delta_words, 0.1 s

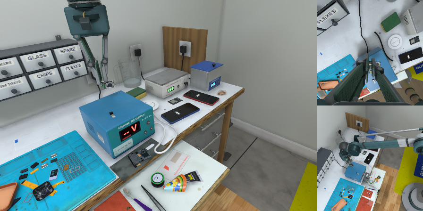R -210 215 579, -1 100 -1, 98 1 20, 8. Camera 412, -3 52 86, 100 6 0

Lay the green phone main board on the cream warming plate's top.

R right 32 away 45 tipaway 0 close 8
